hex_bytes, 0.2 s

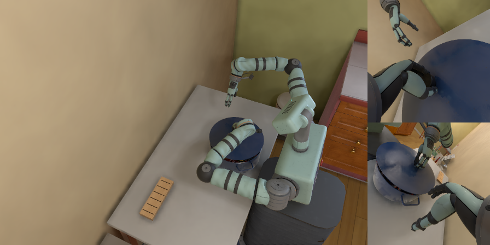R 216 1284 1254, 0 100 0, -51 0 -86, 77, tips 12 -5 104, 18 84 105, 3 84 105. L 230 1336 1044, 0 100 0, 28 0 -96, 18, tips 12 -24 103, 17 -56 104, 3 -54 104. Base. Camera 2345, -3 76 65, 100 4 0

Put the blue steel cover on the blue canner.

8008008008008008000A3800800800800800800800800800800800800800800800F5E800800800800800800800800800800800800
